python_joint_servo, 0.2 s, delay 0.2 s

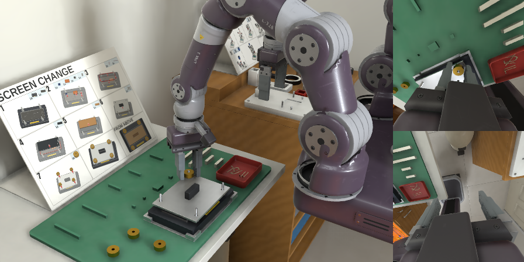R joints 0 -8 34 112 0 42 0, 345 -188 176, 0 0 -100, 0 -100 0, 94. L joints -7 20 31 103 -1 25 -29, 405 146 61, 0 1 -100, -60 -80 -1, 31. Torso joints 692. Base. Camera -127 947 682, 47 -75 -47, -84 -54 1
right.servo_j([-0.006, -0.143, 0.601, 1.955, -0.001, 0.729, 0.007])
right.gripper.move(0.094)
left.servo_j([-0.129, 0.354, 0.546, 1.804, -0.014, 0.437, -0.506])
left.gripper.move(0.031)
torso.move(0.692)
base.move(0.000, 0.000, 0.000)

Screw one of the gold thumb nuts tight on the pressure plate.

right.servo_j([-0.006, -0.144, 0.601, 1.956, -0.001, 0.729, 0.006])
left.servo_j([-0.124, 0.350, 0.553, 1.803, 0.001, 0.435, 0.413])
